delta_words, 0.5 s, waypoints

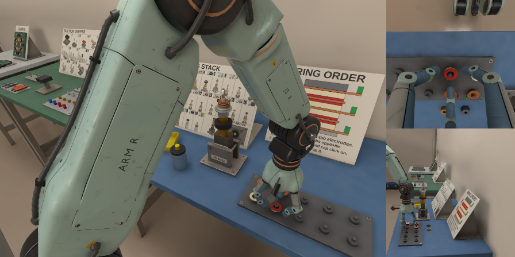R 185 519 371, 0 100 0, -44 0 90, 48, tips 0 -32 147, 27 16 147, -28 16 147. Base. Camera 559, -5 57 82, 100 8 0

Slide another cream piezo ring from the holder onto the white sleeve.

R down 14 close 19t500510499i491495499m509495499 B500500500
